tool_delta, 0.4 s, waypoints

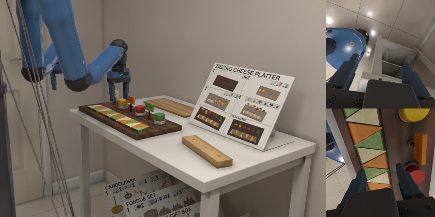R -188 413 1689, 0 100 0, 80 0 61, 60. L -513 429 1967, 0 100 0, 68 0 73, 85. Base. Camera 520, 1 26 96, 100 -2 0

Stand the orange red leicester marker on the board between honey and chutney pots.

R459385516501500500500 L500500500500500500500 B500500500
